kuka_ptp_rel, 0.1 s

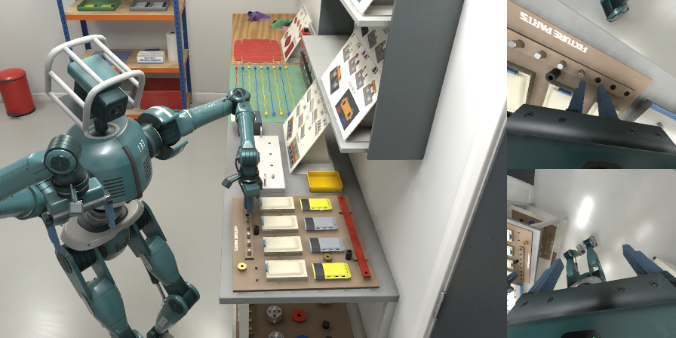R joints 150 58 -111 100 -53 114 -118, 349 -306 402, 0 0 -100, -30 -95 -1, 110. L joints 109 77 -120 128 -94 79 -78, 338 318 70, 0 1 -100, -79 61 1, 23. Torso joints 396. Base. Camera 1092 -704 1094, -48 67 -56, 81 59 1

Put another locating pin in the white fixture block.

L: PTP_REL {A1 -0.75, A2 -1.19, A3 -0.01, A4 -0.46, A5 -0.28, A6 -0.78, A7 0.75}
